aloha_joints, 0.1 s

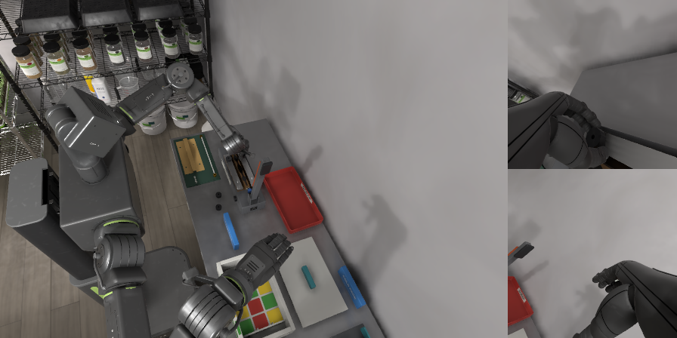R joints 142 96 -87 113 113 -74 0, 380 -371 1343, 44 24 -87, 76 41 50, 81, tips 13 -10 103, 18 89 104, 3 90 105, -11 90 102, -24 88 86. L joints 108 28 -134 100 67 -73 130, 552 208 935, 0 0 -100, -62 -79 0, 24, tips 12 -21 104, 20 -58 105, 5 -59 105, -8 -35 48, -18 -35 43. Torso joints 757. Base. Camera 233 -575 1978, 26 54 -80, 93 -35 7
[1.880, 0.492, -2.344, 1.751, 1.163, -1.276, 2.275, 0.30, 0.012, -0.021, 0.104, 0.020, -0.058, 0.105, 0.005, -0.059, 0.105, -0.008, -0.035, 0.048, -0.018, -0.035, 0.043, 2.481, 1.682, -1.522, 1.980, 1.969, -1.295, -0.002, 1.00, 0.013, -0.010, 0.103, 0.018, 0.089, 0.104, 0.003, 0.090, 0.105, -0.011, 0.090, 0.102, -0.024, 0.088, 0.086, 0.757, 0.000, 0.000, 0.000]

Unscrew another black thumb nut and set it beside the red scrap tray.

[1.870, 0.723, -2.314, 1.901, 0.849, -0.986, 1.786, 0.38, 0.012, -0.018, 0.104, 0.020, -0.061, 0.105, 0.005, -0.061, 0.105, -0.008, -0.034, 0.053, -0.018, -0.034, 0.046, 2.481, 1.679, -1.521, 1.980, 1.968, -1.295, 0.001, 1.00, 0.013, -0.010, 0.103, 0.018, 0.089, 0.104, 0.003, 0.090, 0.105, -0.011, 0.090, 0.102, -0.024, 0.088, 0.086, 0.757, 0.000, 0.000, 0.000]
